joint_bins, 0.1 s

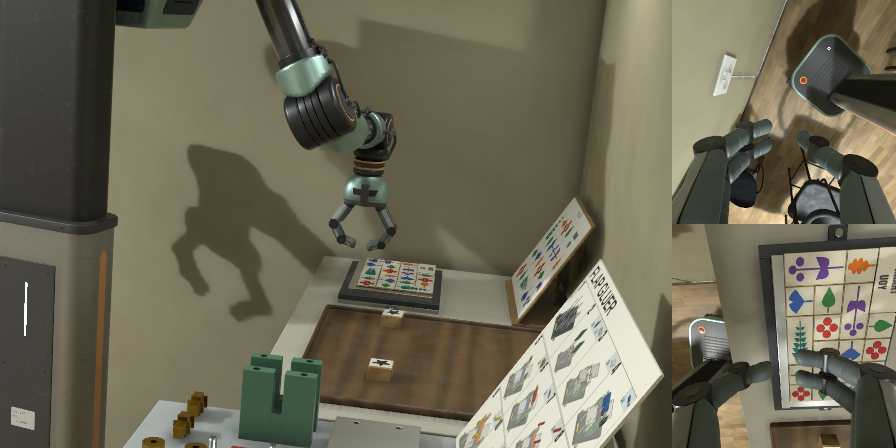R joints -12 30 98 29 -85 81, 355 -394 76, 0 0 -100, 22 -97 0, 21, tips 0 -19 129, 12 19 131, -12 19 131. L joints -36 -3 129 -3 -93 33, 220 229 118, 0 0 -100, -82 -58 0, 25, tips 0 22 145, 12 -21 146, -12 -21 146. Torso joints 894. Base. Camera -1567 -983 560, 93 31 -21, 34 -94 9

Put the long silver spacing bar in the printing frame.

127 130 132 130 125 130 51 128 125 128 128 130 128 128 131 128 128 128 128 128 128 128 52 128 128 128 128 128 128 128 128 128 128 128 128 128
